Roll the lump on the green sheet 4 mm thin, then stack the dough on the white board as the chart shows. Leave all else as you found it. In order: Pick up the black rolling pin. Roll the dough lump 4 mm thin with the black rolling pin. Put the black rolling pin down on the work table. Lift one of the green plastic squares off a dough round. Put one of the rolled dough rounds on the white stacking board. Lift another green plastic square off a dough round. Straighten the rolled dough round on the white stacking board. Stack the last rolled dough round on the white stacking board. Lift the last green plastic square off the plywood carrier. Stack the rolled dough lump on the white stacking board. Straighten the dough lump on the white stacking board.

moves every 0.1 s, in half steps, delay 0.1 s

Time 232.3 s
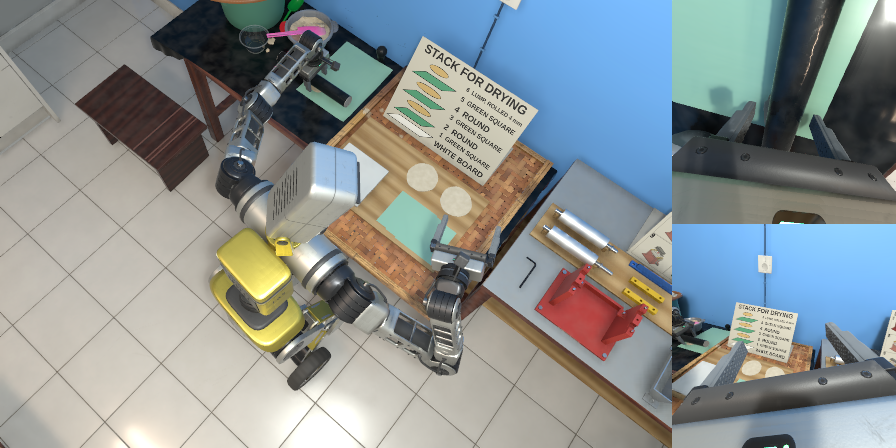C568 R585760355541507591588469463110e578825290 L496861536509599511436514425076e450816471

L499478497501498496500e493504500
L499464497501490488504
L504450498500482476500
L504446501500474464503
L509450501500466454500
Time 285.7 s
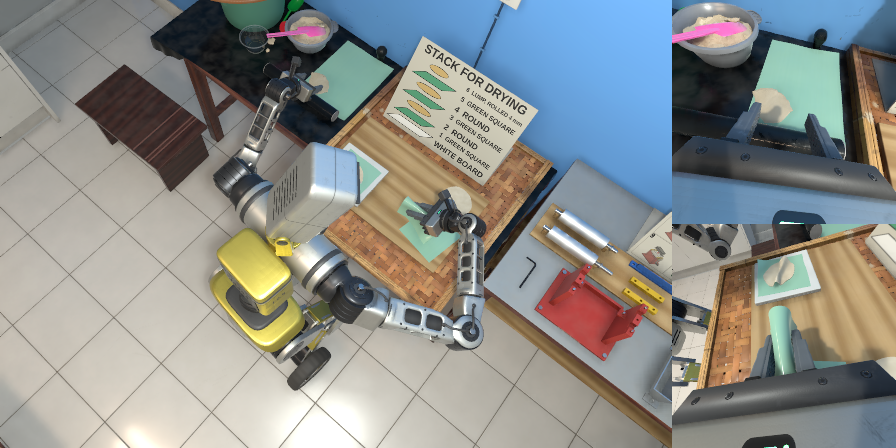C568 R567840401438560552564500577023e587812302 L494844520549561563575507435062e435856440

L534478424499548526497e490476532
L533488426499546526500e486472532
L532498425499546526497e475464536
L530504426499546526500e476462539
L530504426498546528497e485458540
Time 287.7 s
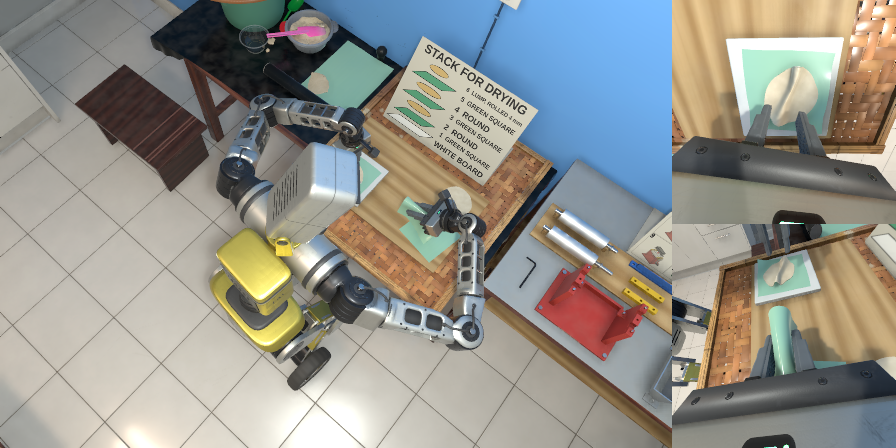C568 R567840401438560552564500577023e587812302 L524847442504600497418502443035e458815470

L502534497e493498503
L500528500
L500524500
L500518500
L499512502
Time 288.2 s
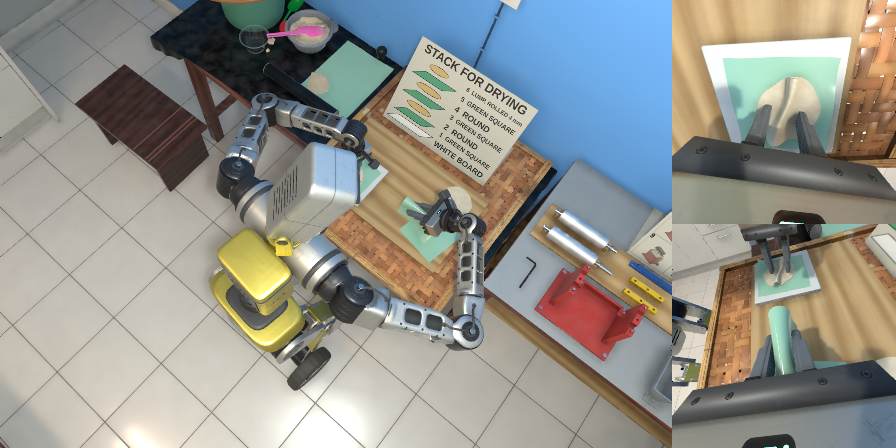C568 R567840401438560552564500577023e587812302 L524856440503600497416501446035e458815470

hold
L499506502499500502511
hold
L500506500500500500500
hold
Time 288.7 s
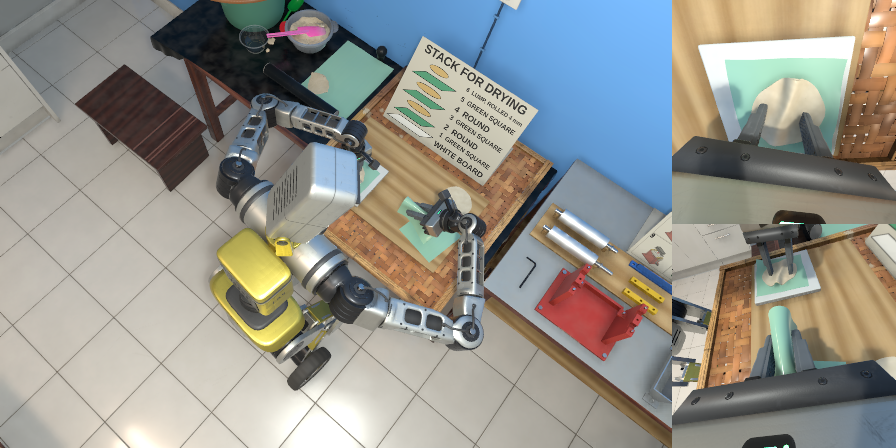C568 R567840401438559552564500577023e587812302 L525857440503600496416500446046e458815470

L498506499500500500510
hold
L498504499
L500496500
L500484500
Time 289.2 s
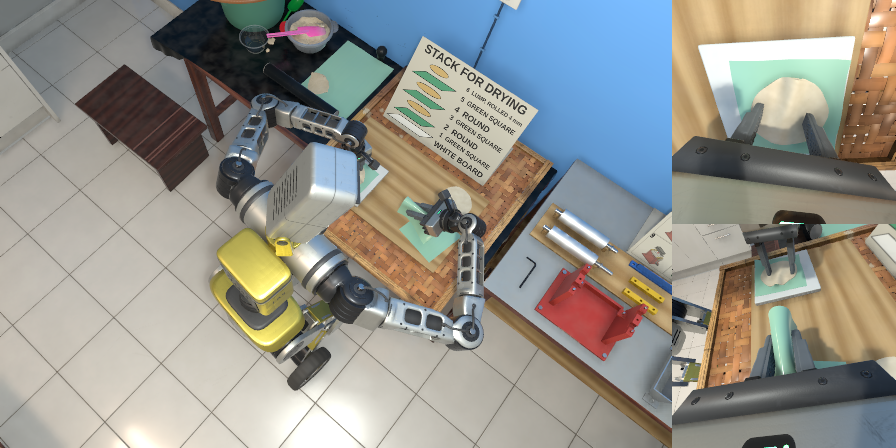C568 R567840401438560552564500577023e587812302 L525857440503600496416500446056e458815470

L500464500
L498450499e504468508
L500450500e502456511
L500458500e504462508
L500476500e503486502
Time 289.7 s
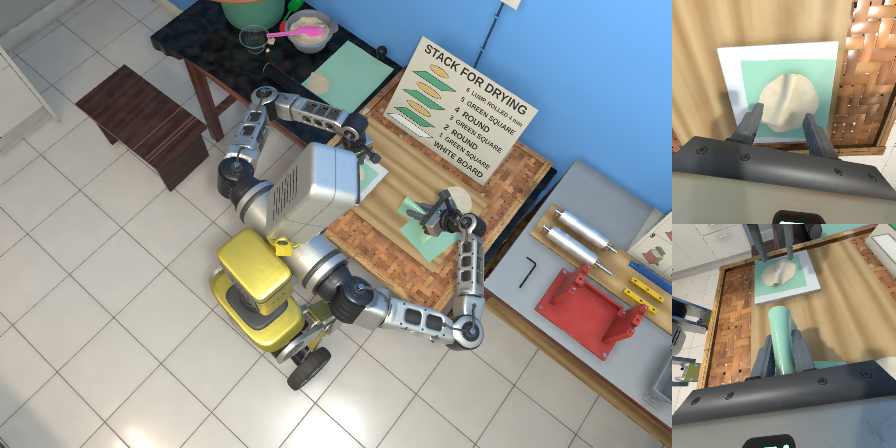C568 R567840401438560552564500577023e587812302 L524847440503600496416501446056e459809472

Le503498499
hold
hold
L498510499500500500497
L497520501500500500496
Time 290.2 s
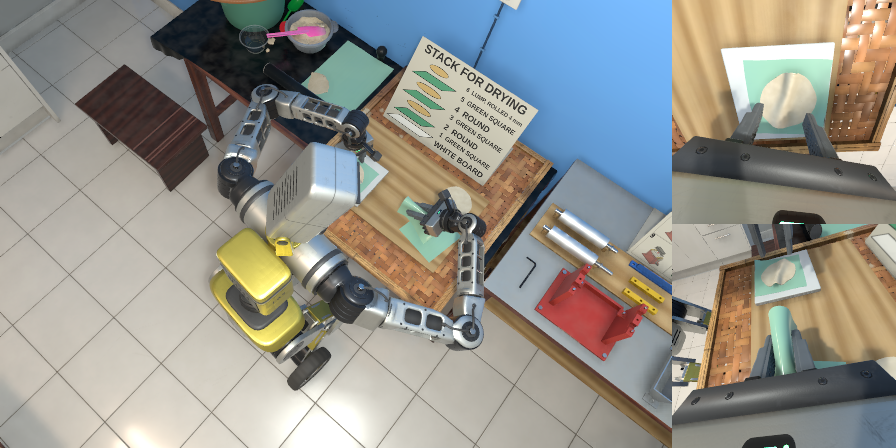C568 R567840401438560552564500577023e587812302 L524845440503600496416500446056e459807472

L496532499
L496538499
L496534499
L496524499
L497522501
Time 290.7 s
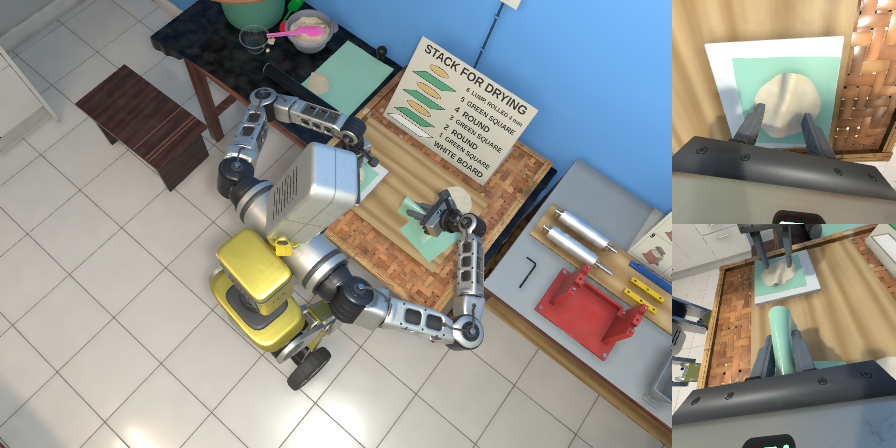C568 R567840401438560552564500577023e587812302 L523853440503600496416500445052e457810472

L499522502
L500516500
L500510500
L502504501
L505502503
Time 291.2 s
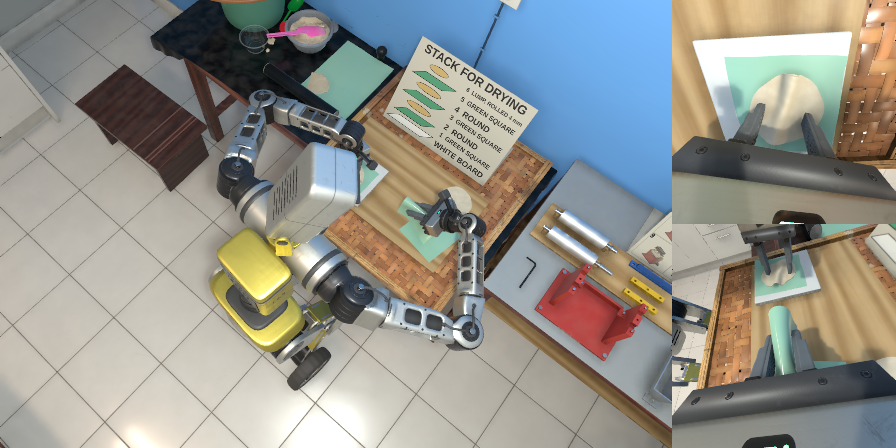C568 R567840401438560552564500577023e587812302 L523857440503600496416500446052e456812471

L509502508
L510502510
L509502508
L507502504
L503498502
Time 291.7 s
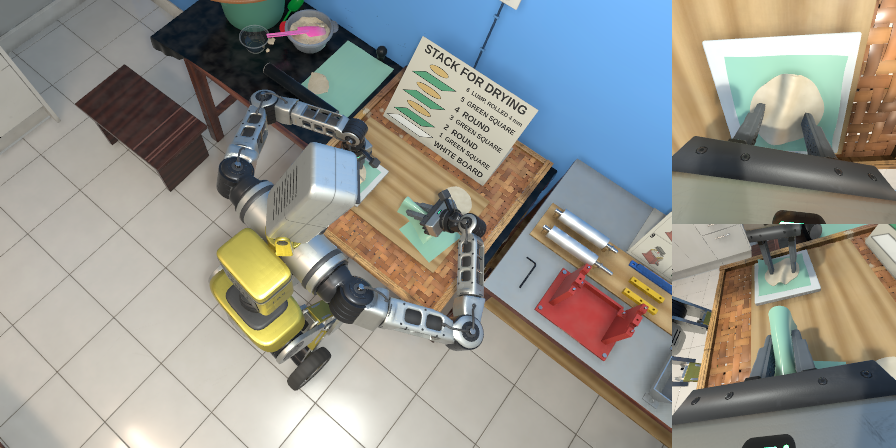C568 R567840401438560552564500577023e587812302 L525857442503600496416500445052e457812471

L502490501
L502474501
L499460504499498497500
L490448522500490493500
L481446545501480488506
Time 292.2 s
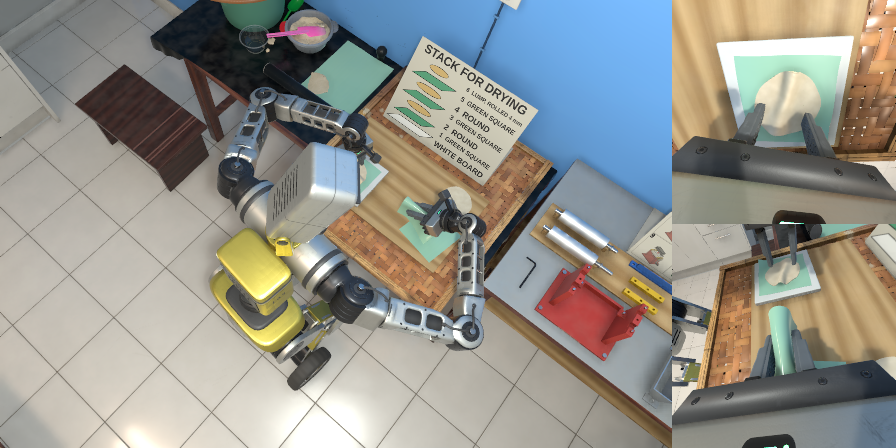C568 R567840401438559552564500577023e587812302 L525851443504600496417501444052e458810472

L475458563501468481500
L472476573500458476512
L471490575499454473500
L472494573499452473505
L473496571501452474500
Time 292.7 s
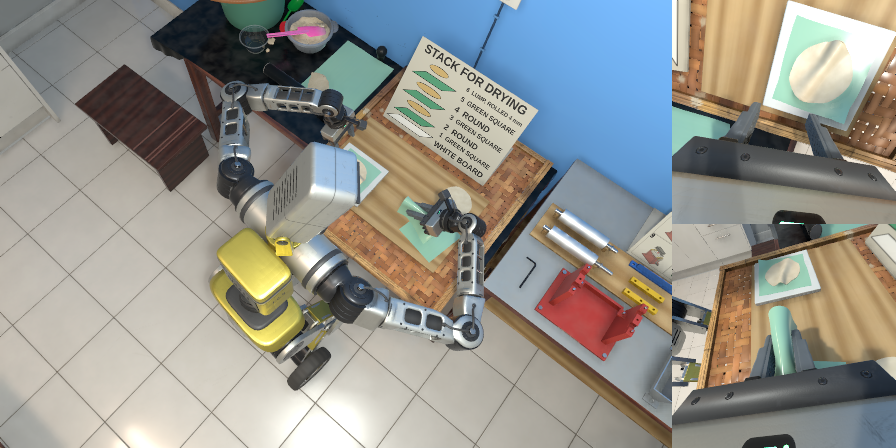C568 R567840401438559552564500577023e587812302 L518843461526597501444516419069e437806474

L475496572502452472505
L474496574500452471500
L471494575500454471505
L470494574500454471500
L471494572500452471506
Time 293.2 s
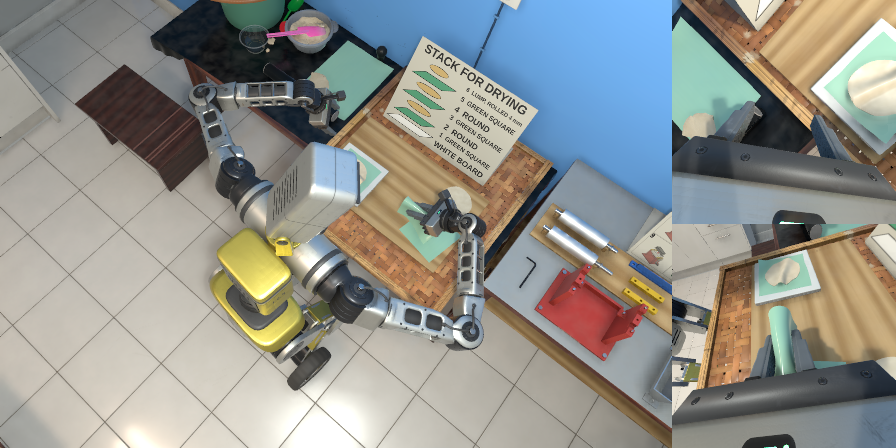C568 R567840401438559552564500577023e587812302 L511841481546587518491525404079e416804469

L470494574502452472500
L470494574501452474505
L468494575500452471500
L467494577500452471505
L466502576500452471500
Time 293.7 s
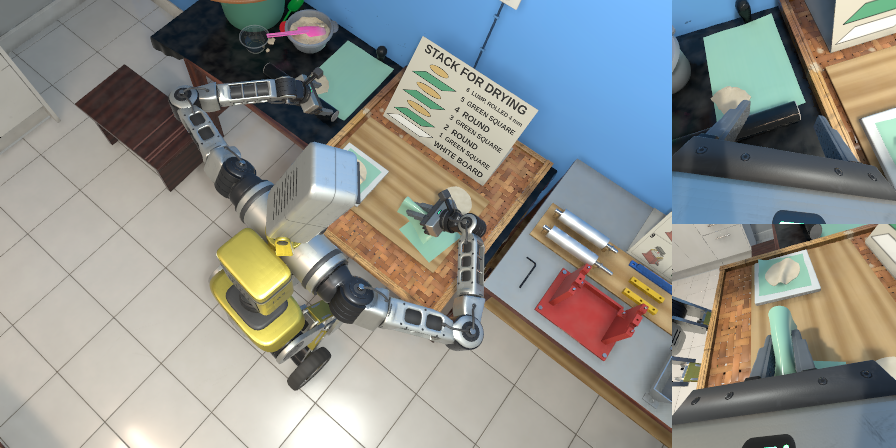C568 R567840401438559552564500577023e587812302 L502840502554573542541520411095e403799464

L466512576502452472505
L463526576501452474500
L464534575499454473500
L470530562501462477500
L478520543501472484500
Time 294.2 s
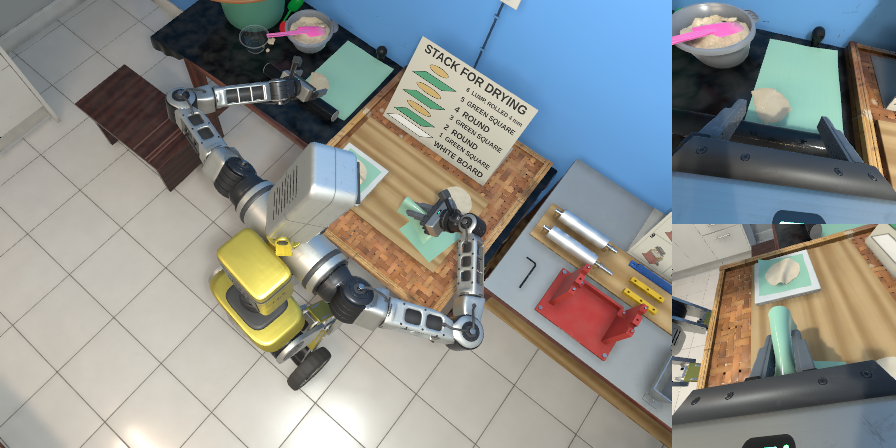C568 R567840401438560552564500577023e587812302 L492845523547560565579505438100e400799462

L488510521501486491500
L496502507499496497500
L500500500
hold
hold
hold
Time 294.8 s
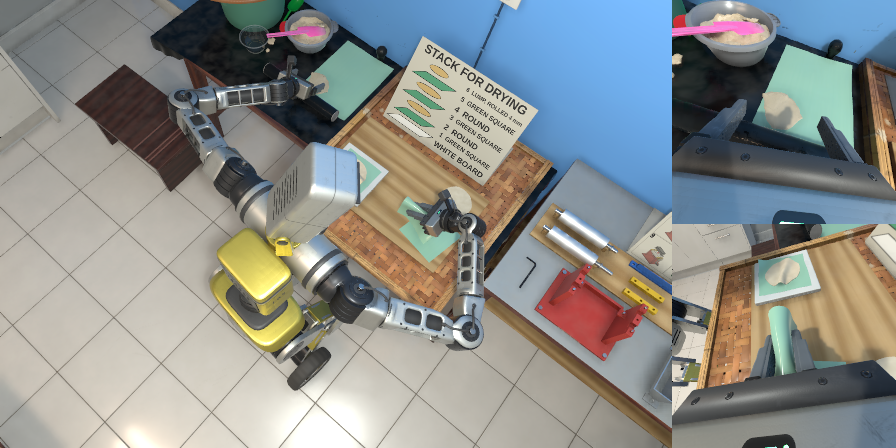C568 R567840401438560552564500577023e587812302 L490847527544557569584500446100e401800462

R483498515 L500500500
R465496534
R445492552502500501500
R432490565502502501500
R423490571502502501500
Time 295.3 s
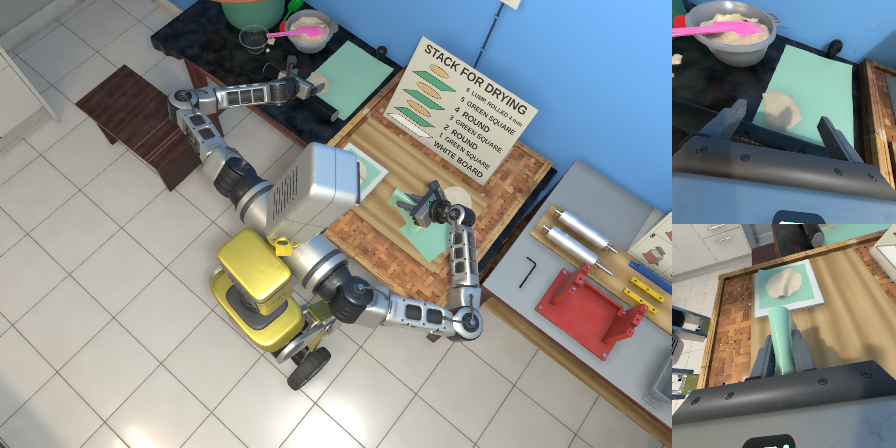C568 R558839409438559552564500576023e588813307 L490847527544557569584500446100e401800462

R423490571
R424490569502502501500e498500574
R424490569503502502500e495494579
R425490572e489498580
R426492570e482502584
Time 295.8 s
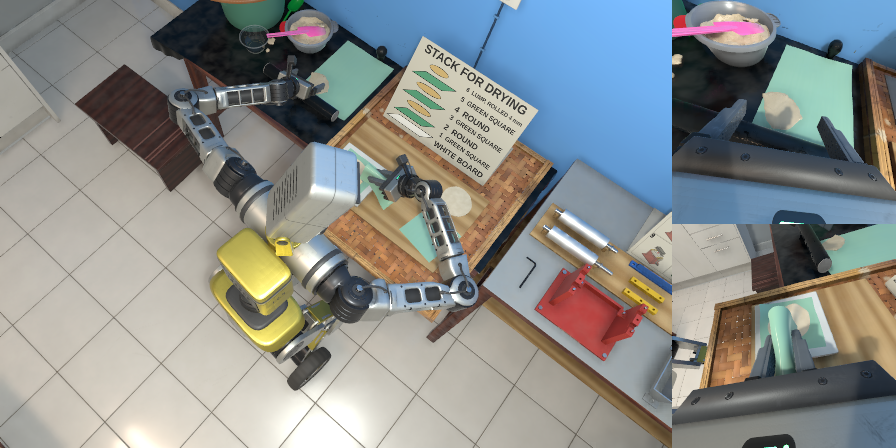C568 R537836429438557553565500576023e588814328 L490847527544557569584500446100e401800462

R428502567502502501500e477502581
R433518563e473506571
R445536552e471516557
R461552536e474524538
R480558518e482528517
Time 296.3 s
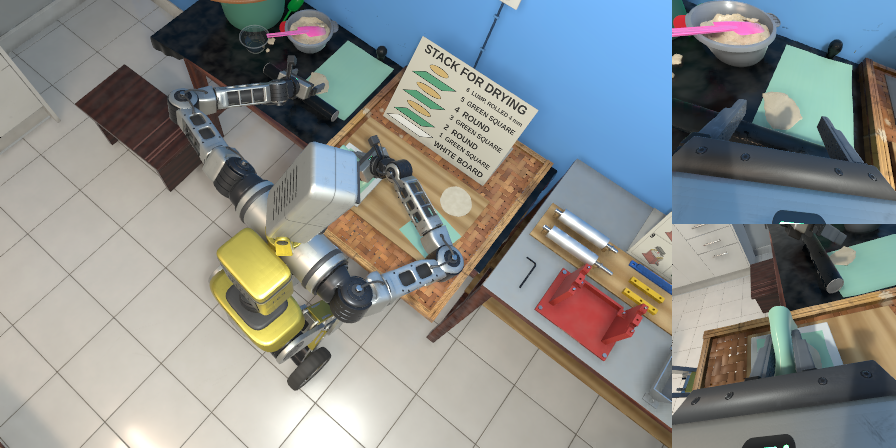C568 R519841446438557554566500575023e581816349 L490847527544557569584500446100e401800462

R496554507e487528501
R500542500e492522497
R500530500e495516497
R503518499e497508498
R503508499500500500540
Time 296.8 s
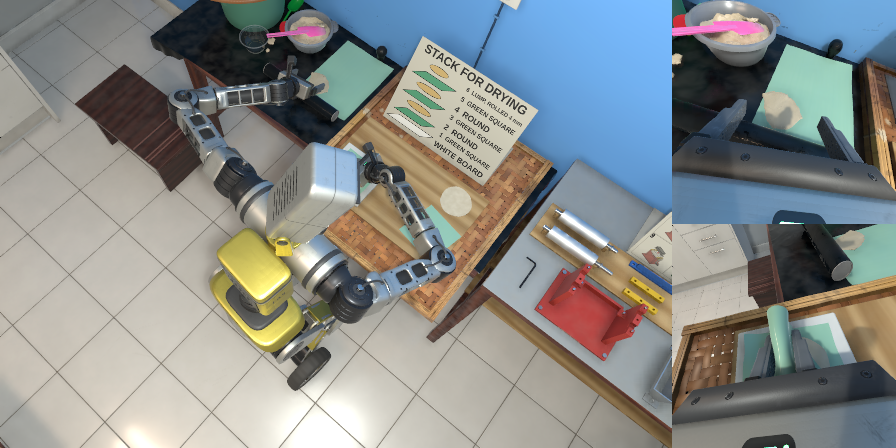C568 R517853447438556554566500575023e578822350 L490847527544557569584500446100e401800462

R500502500500500500540
R500502500500500500540
R500500500500500500535
hold
hold
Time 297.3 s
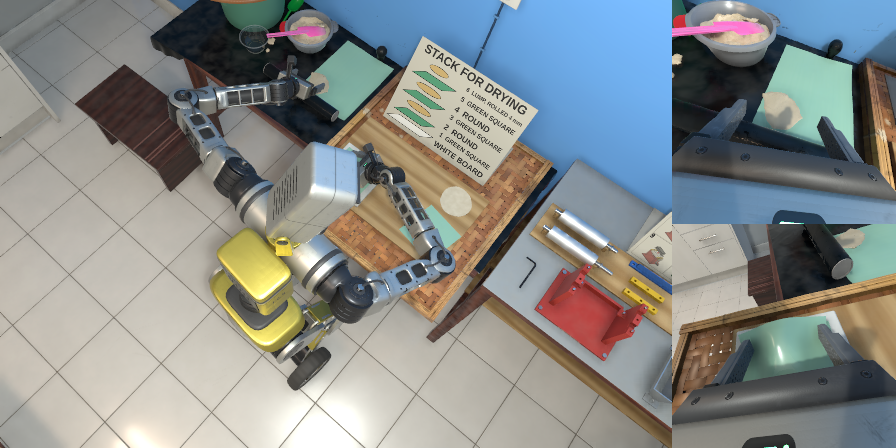C568 R517853447438556555566500575090e578822350 L490847527544557569584500446100e401800462

R501496498
R505482496
R512464489
R535452470
R552448455
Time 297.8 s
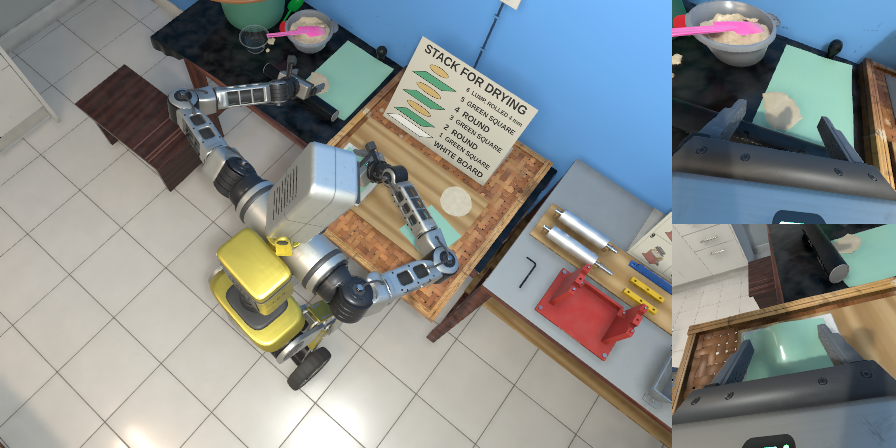C568 R520848445438556554566500575090e579820349 L490847527544557569584500446100e401800462

R549458456
R537472467
R520486482
hold
R500500500
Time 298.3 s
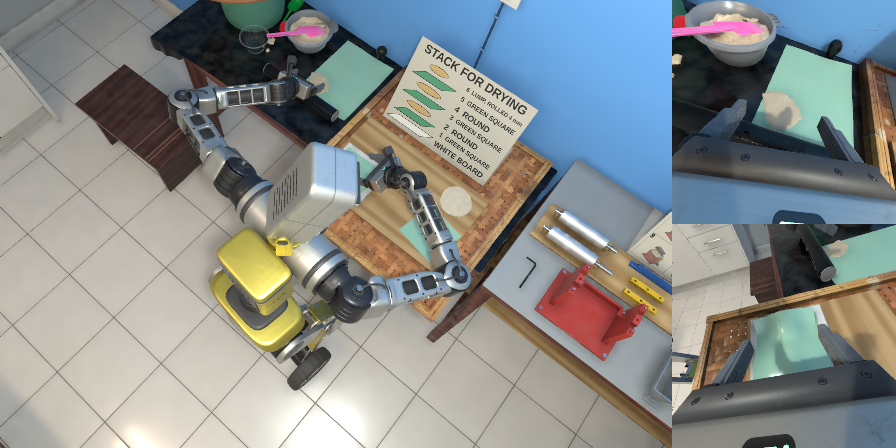C568 R530840437438556555566500575090e585816338 L490847527544557569584500446100e401800462

hold
R503500499500500500493
R512502496500504500500
R528504490500512500493
R554506481502522501500
R576508474502528501493
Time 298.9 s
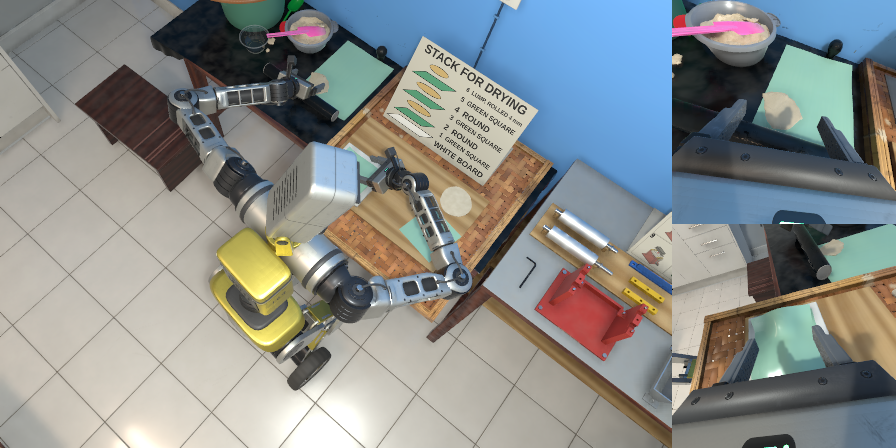C568 R533840436440556557569500572076e586816335 L490847527544557569584500446100e401800462

R586508469500532500500
R589508468500536500493
R592510468500536500500
R593510466500536500494
R593508466502536501500e499482437
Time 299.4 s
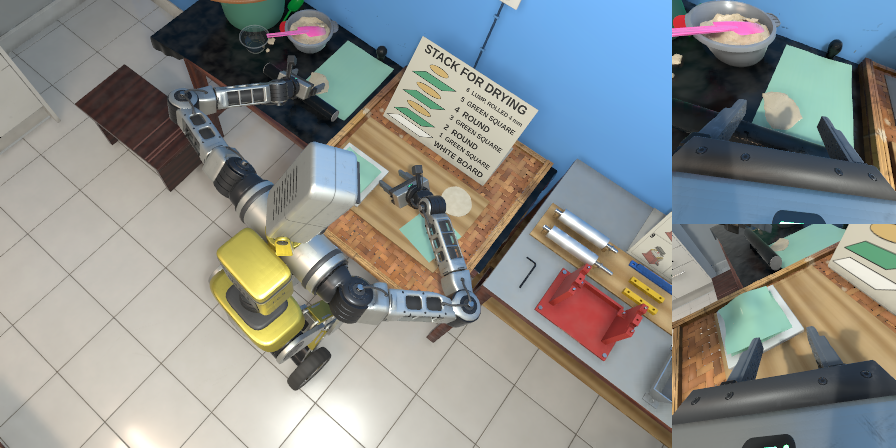C568 R556842427461556573588499548062e589814316 L490847527544557569584500446100e401800462

R593510466502536501493
R594510465500536500500
R594510465500536500493
R594508465500536500500
R592508463500534500496
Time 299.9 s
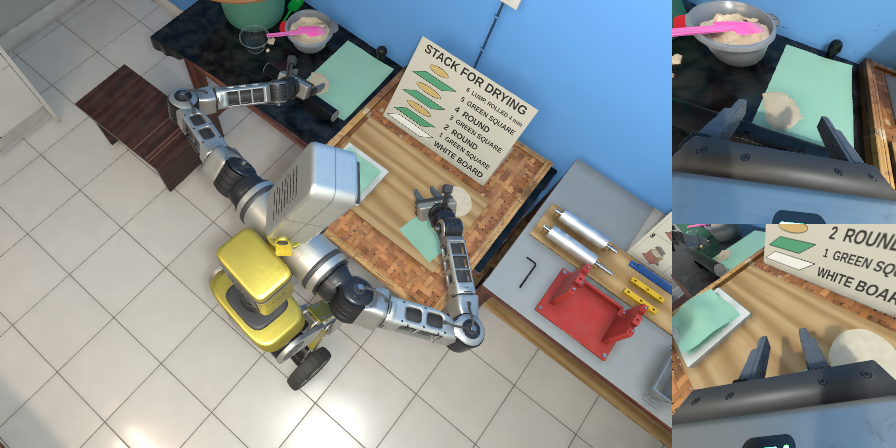C568 R582845418487555583599500515042e587810300 L490847527544557569584500446100e401800462

R590508464500534500500
R583510467500532500500
R563506475500524500500
R540504484500516500500
R520502492
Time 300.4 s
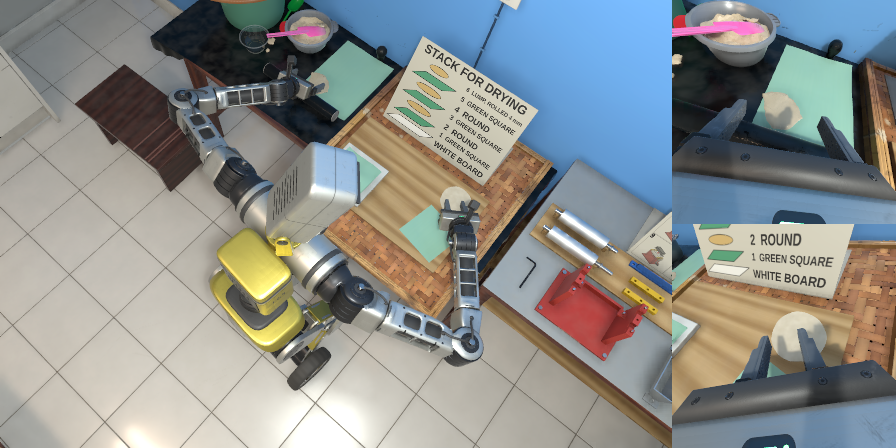C568 R604847408512555583599500486038e585809292 L490847527544557569584500446100e401800462

hold
hold
hold
R505516518
R513532535
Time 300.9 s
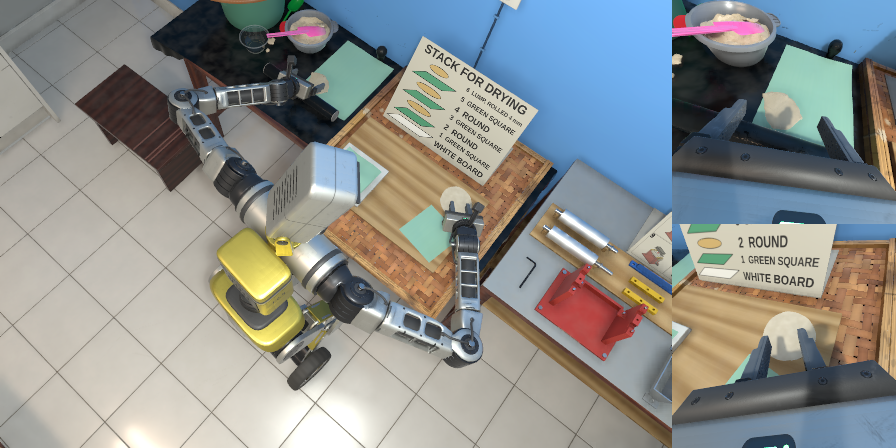C568 R607847408515555582598500483038e585809292 L490847527544557569584500446100e401800462

R515540542
R516536537e508516542
R510532524e504512527
R504524512e500510514
R501518503e499506504
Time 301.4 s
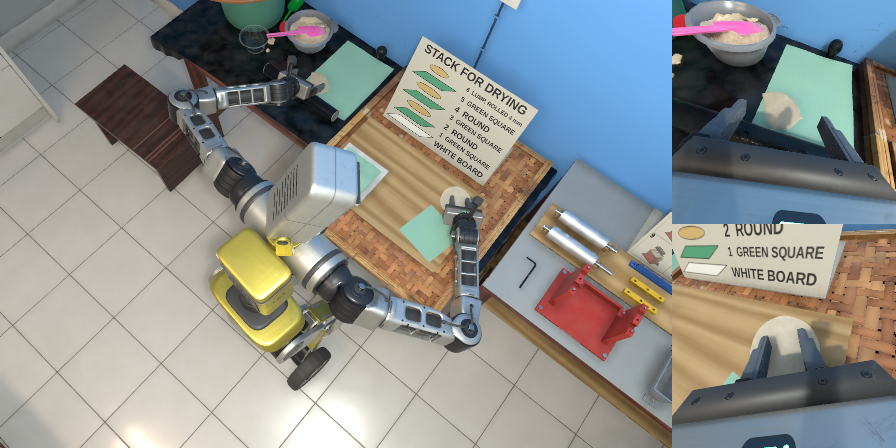C568 R610857417514555582598500483038e587814302 L490847527544557569584500446100e401800462

R500510500
R500506500
hold
hold
R500506500500500500490
R501506498500500500490
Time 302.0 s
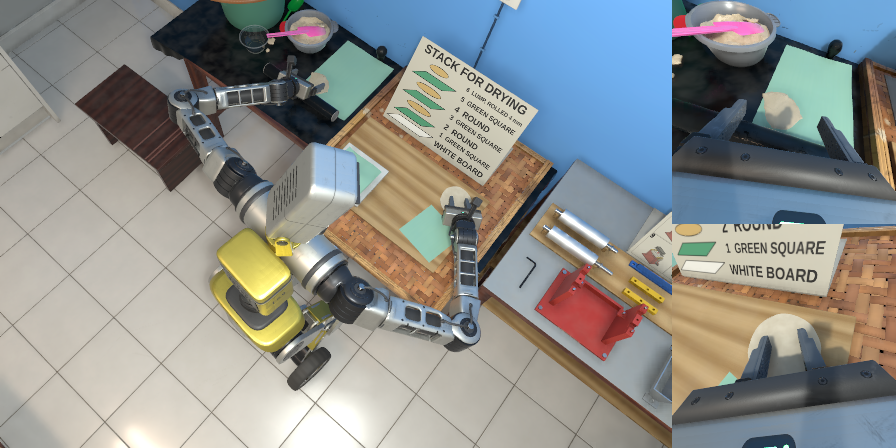C568 R610858417514554583598500483038e587815303 L490847527544557569584500446100e401800462

R501506498497500501490
hold
R500506500498502499490
R500506500500502500490
R501506498499500502490
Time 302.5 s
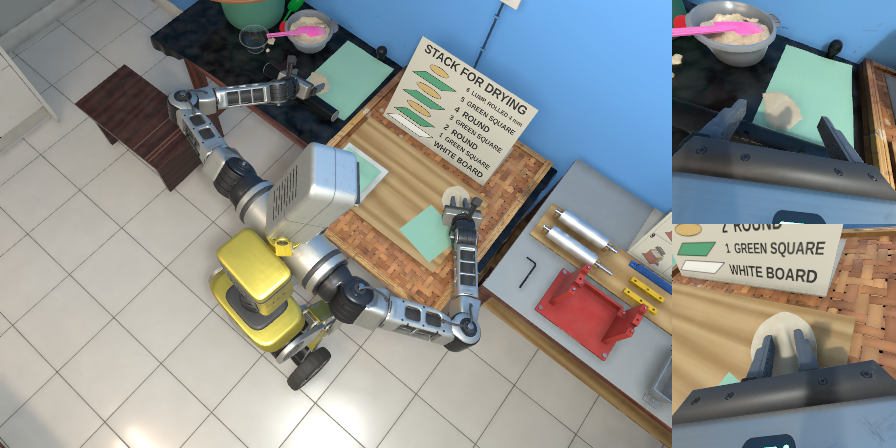C568 R610858417515554583598500482027e587815303 L490847527544557569584500446100e401800462

R501506498497500501491
R501506498497500501491
R499506497499500502495
hold
hold
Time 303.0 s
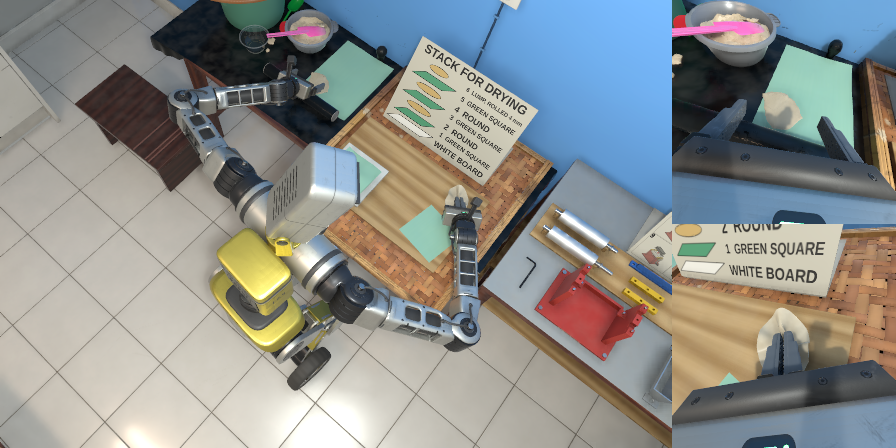C568 R610858417515554583598500482003e587815303 L490847527544557569584500446100e401800462

hold
hold
R499506497497500501490
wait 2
R498496499
R498484499
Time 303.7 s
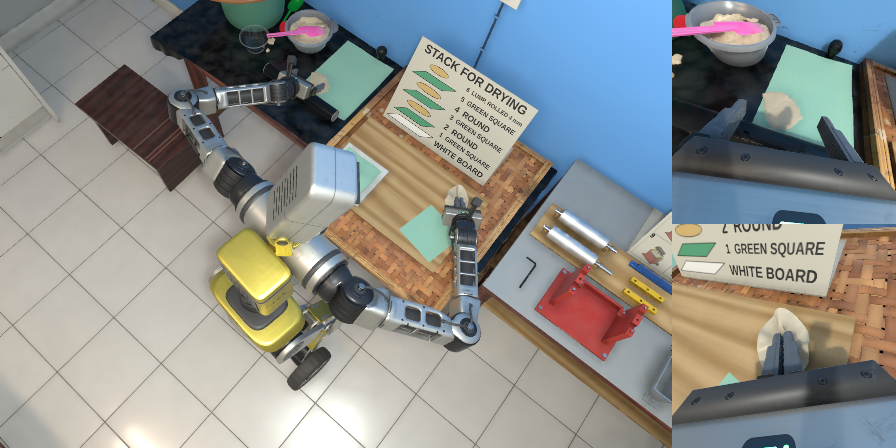C568 R610858417515554583598500483003e587815303 L490847527544557569584500446100e401800462

R500466500
R500452500
R500444500
R501440498
R500450500
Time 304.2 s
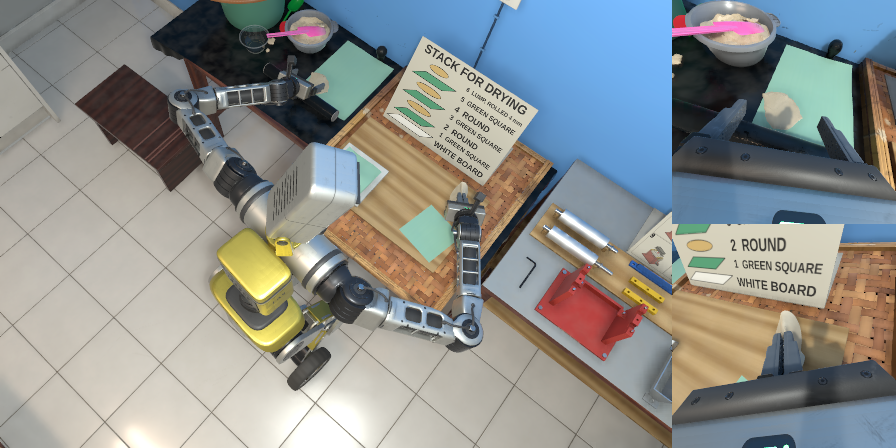C568 R610848417515555582598500482003e587812301 L490847527544557569584500446100e401800462

R500460500
R500478500
hold
hold
hold
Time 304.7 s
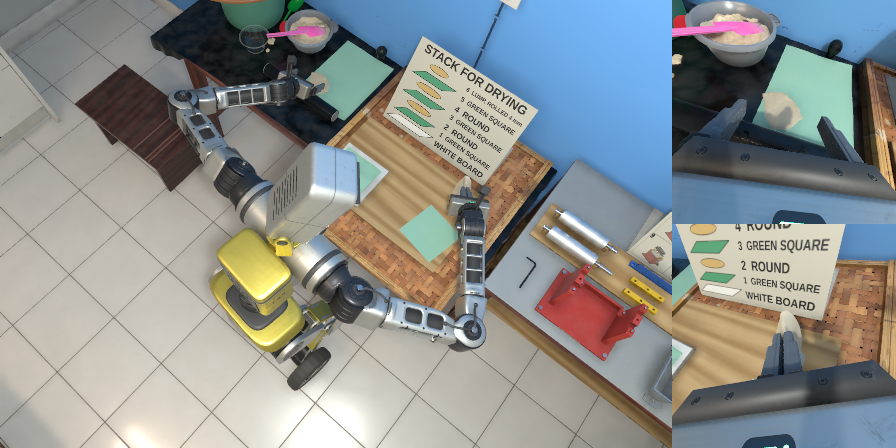C568 R610840417515555582598500482003e588809301 L490847527544557569584500446100e401800462

hold
hold
hold
hold
hold
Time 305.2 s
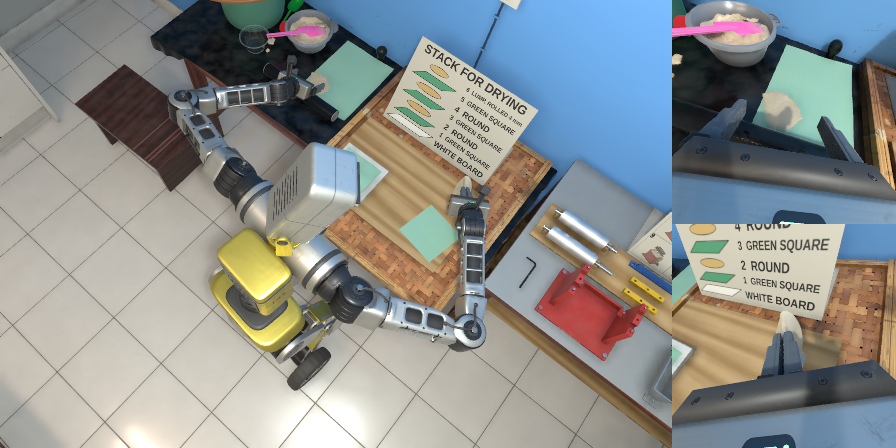C568 R610840417515555582598500482003e588809301 L490847527544557569584500446100e401800462

hold
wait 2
R478498507500496500500
R452496514500490500500
R426494520500484500500
R408494525498478499500e504496515
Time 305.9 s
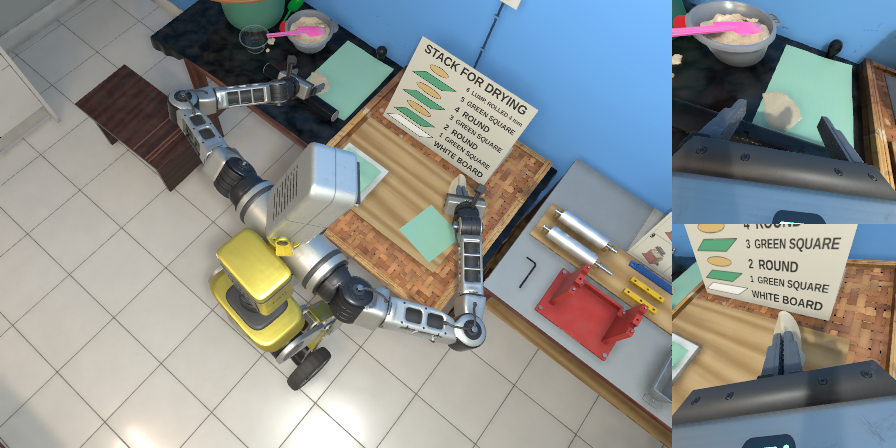C568 R605840418512555583599500486003e588809302 L490847527544557569584500446100e401800462

R400494526498476499500
R400492526500476500500
R397494527500476500500
R397494527500476500500
R398494525500476500500
